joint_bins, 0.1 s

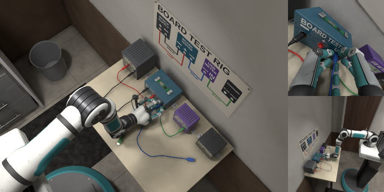R joints -15 79 97 11 -66 105, 698 127 47, 93 8 -35, -2 -97 -25, 30, tips 0 -24 146, 21 -7 146, 13 18 146, -13 18 146, -21 -7 146. Torso joints 842. Base. Camera 385 -273 1369, 20 33 -92, 85 -53 -1

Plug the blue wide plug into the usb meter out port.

129 118 139 124 137 130 51 128 129 128 127 128 128 127 127 128 129 127 128 128 128 128 128 128 128 128
